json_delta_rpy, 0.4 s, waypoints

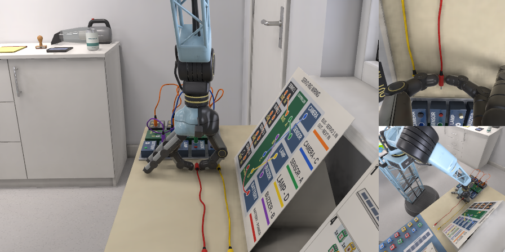R 665 52 3, -1 1 -100, -94 34 1, 12, tips 0 -19 157, 30 125 157, 0 17 160, -30 124 157. Base. Camera 339 -862 463, 30 89 -33, 95 -33 -2

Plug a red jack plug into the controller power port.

{"arm": {"position": {"x": 0.0, "y": 0.1, "z": -2.2}, "rotation": {"roll": 0.0, "pitch": 0.1, "yaw": 0.1}, "grip": 0.02, "thumb": {"thumb_x": 0.0, "thumb_y": 4.0, "thumb_z": 1.0}, "index": {"index_x": 0.0, "index_y": -0.1, "index_z": 0.1}, "middle": {"middle_x": 0.0, "middle_y": -5.0, "middle_z": 1.0}, "ring": {"ring_x": 0.0, "ring_y": 0.2, "ring_z": -0.1}}, "base": {"forward": 0.1, "left": 0.0, "turn_left": 0.0}}
